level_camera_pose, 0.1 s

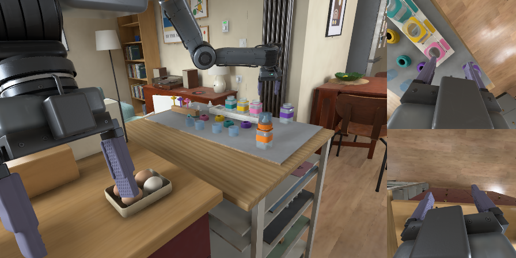R -122 157 185, 23 94 -25, -55 -9 -83, 94. L 360 270 1123, 2 96 29, 99 1 -11, 72. Base. Camera 436, -3 37 93, 100 7 0
R469539296523594475445491417094 L590567531502596529599501489072 B500500500

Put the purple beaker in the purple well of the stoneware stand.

L599570526511597523590500457072
